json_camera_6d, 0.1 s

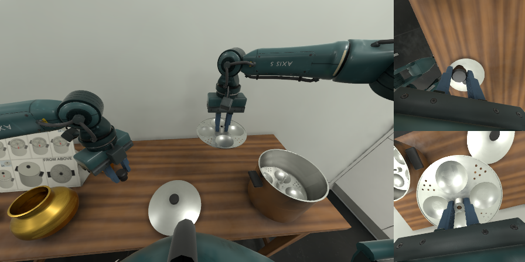R 88 -12 465, -1 79 62, -100 0 -2, 21. L -222 123 384, 0 79 61, 42 -55 72, 30. Base. Camera 551, 0 -79 -62
{"right": {"position": [0.088, -0.012, 0.465], "rotation": [0.013, 0.618, -0.786, -1.000, 0.000, -0.017], "gripper": 0.021}, "left": {"position": [-0.222, 0.123, 0.384], "rotation": [-0.907, -0.259, 0.332, 0.421, -0.553, 0.719], "gripper": 0.030}, "base": [0.000, 0.000, 0.000]}

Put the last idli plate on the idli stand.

{"right": {"position": [0.088, -0.013, 0.465], "rotation": [0.013, 0.618, -0.786, -1.000, -0.001, -0.018], "gripper": 0.000}, "left": {"position": [-0.222, 0.123, 0.384], "rotation": [-0.907, -0.259, 0.332, 0.421, -0.553, 0.719], "gripper": 0.000}, "base": [-0.001, -0.035, 0.000]}
